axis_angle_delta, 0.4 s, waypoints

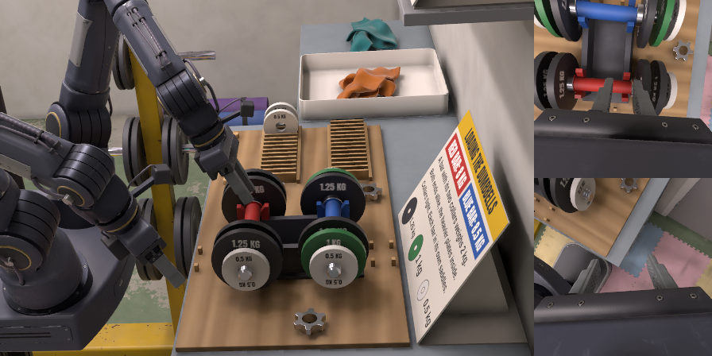R 327 -319 1072, 36 26 -90, 57 -82 -1, 69. L 432 -32 1035, 44 0 -90, 0 -100 0, 29. Base. Camera 607 -1432 1853, -8 87 -49, 100 6 -7

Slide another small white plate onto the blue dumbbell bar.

right position: 0.0 0.0 0.0; rotation: -0.96 -0.03 -0.27 0.1
left position: 0.3 15.2 -0.8; rotation: 0.70 0.34 0.63 0.3
base: 0.0 0.0 0.0
